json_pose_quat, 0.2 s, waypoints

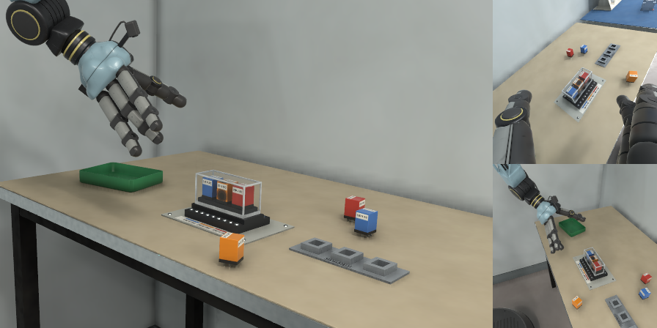R 615 82 201, 59 -53 -61, -77 -60 -23, 152, tips 0 -93 176, 30 117 163, 0 90 178, -30 117 163. Camera -40 -765 347, 70 68 -21, 70 -71 4
{"arm": {"position": [0.615, 0.082, 0.201], "rotation": [0.097, 0.783, -0.436, 0.434], "gripper": 0.152, "thumb": [0.000, -0.093, 0.176], "index": [0.030, 0.117, 0.163], "middle": [0.000, 0.090, 0.178], "ring": [-0.030, 0.117, 0.163]}}

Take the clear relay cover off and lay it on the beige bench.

{"arm": {"position": [0.637, 0.079, 0.203], "rotation": [0.031, 0.737, -0.543, 0.400], "thumb": [0.000, -0.092, 0.176], "index": [0.030, 0.121, 0.160], "ring": [-0.030, 0.121, 0.160]}}
